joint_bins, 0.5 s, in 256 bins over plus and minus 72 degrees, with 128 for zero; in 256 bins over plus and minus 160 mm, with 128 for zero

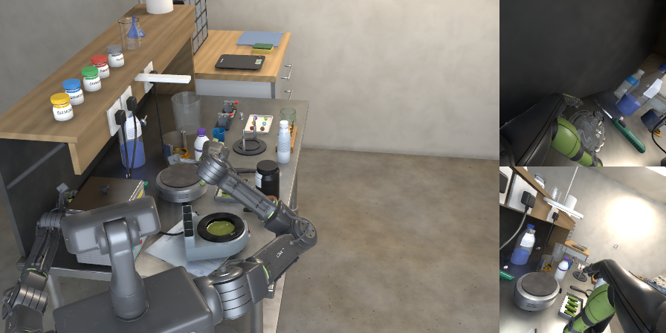R joints 64 61 -27 121 32 -97 65, 518 -376 1020, 56 -8 -82, 68 -53 51, 96, tips 15 -12 123, 21 106 124, 4 106 125, -13 107 122, -28 104 102. L joints 67 -2 -42 40 34 -28 80, 777 -50 841, 39 -82 -41, -90 -43 0, 96, tips 15 12 123, 24 -106 124, 6 -106 125, -10 -40 66, -21 -39 60. Torso joints 230. Base. Camera -794 134 1873, 76 -38 -52, -46 -89 -2

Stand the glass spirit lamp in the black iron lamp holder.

128 128 128 128 128 128 128 255 128 128 128 128 128 128 128 128 128 128 128 128 128 128 128 128 128 128 128 128 128 128 235 128 120 129 128 132 129 128 132 128 128 128 128 128 128 128 128 128 128 128
